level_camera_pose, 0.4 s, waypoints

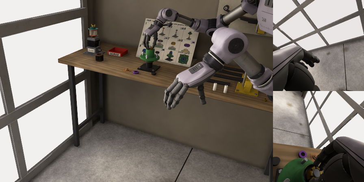R 110 489 1654, 0 100 0, -87 0 -49, 26, tips 15 25 125, 22 66 126, 5 66 126, -11 40 66, -27 37 60. L 171 390 726, 0 100 0, 99 0 11, 96, tips 15 12 123, 26 -105 124, 5 -106 125, -16 -106 122, -40 -102 103. Base. Camera 644, 2 44 90, 100 -4 0
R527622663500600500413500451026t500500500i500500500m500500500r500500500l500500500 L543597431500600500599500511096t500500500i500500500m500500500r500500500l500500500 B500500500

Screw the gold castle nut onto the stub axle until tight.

R527622663500600500409500458009t507549473i498476490m500476487r500500497l500500497
